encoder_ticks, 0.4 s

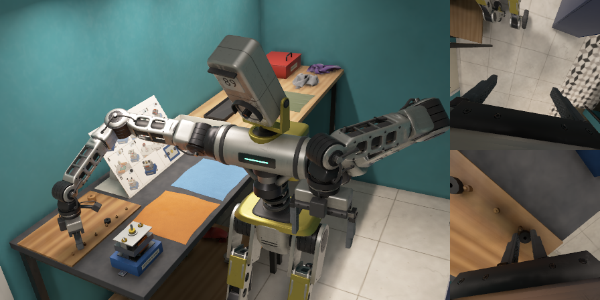R joints -39 101 10 84 -78 62 -148, 357 -554 26, 0 0 -100, 60 80 0, 23. L joints -16 134 36 107 134 -89 37, 364 270 335, 0 0 -100, 0 100 0, 110. Torso joints 428. Base. Camera 1119 473 970, -76 -44 -47, -46 88 -7
1608,3192,2163,3006,1163,2757,369,23,1869,3569,2455,3262,3568,1032,2464,110,428,0,0,2048

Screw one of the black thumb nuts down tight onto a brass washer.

1659,3177,2149,3014,1145,2792,373,15,1869,3569,2455,3262,3568,1032,2464,110,428,0,0,2048
